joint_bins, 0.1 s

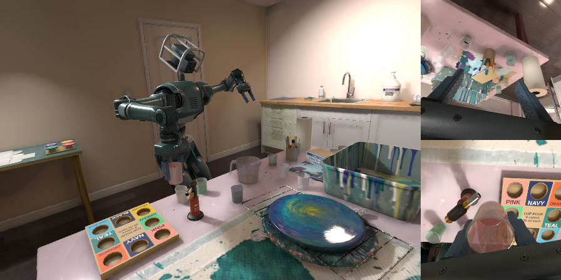R joints 88 94 -90 76 -89 88 -3, 329 -646 226, 0 1 -100, -26 -97 -1, 55. L joints 110 73 -84 131 90 -83 46, 408 246 389, 49 -13 -86, 26 97 0, 87. Torso joints 421. Base. Camera 742 -1252 539, -39 88 -26, 92 38 -7

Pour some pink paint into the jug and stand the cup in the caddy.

123 125 125 115 131 121 127 112 128 128 128 128 128 128 128 201 128 128 128 128
